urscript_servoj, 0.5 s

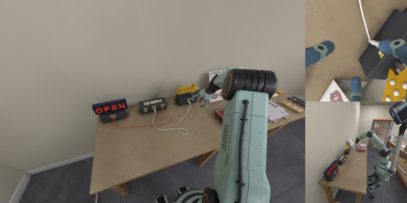R joints 39 39 78 23 43 -51, 531 -375 137, 32 -2 -95, 95 -2 32, 73, tips 0 -44 146, 39 22 146, -39 23 146. Torso joints 273. Base. Camera 52 184 709, 70 -23 -67, -31 -95 0
servoj([0.6761, 0.6850, 1.3576, 0.4023, 0.7529, -0.8983])
rq_move(124)
set_thumb([0.000, -0.044, 0.146])
set_index([0.039, 0.022, 0.146])
set_middle([-0.039, 0.023, 0.146])
set_torso([0.273])
set_base([0.000, 0.000, 0.0000])

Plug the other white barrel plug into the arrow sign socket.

servoj([0.7231, 0.5612, 1.4458, 0.4019, 0.8100, -0.9298])
rq_move(122)
set_thumb([0.000, -0.045, 0.146])
set_index([0.039, 0.023, 0.146])
set_base([0.000, 0.000, -0.0001])
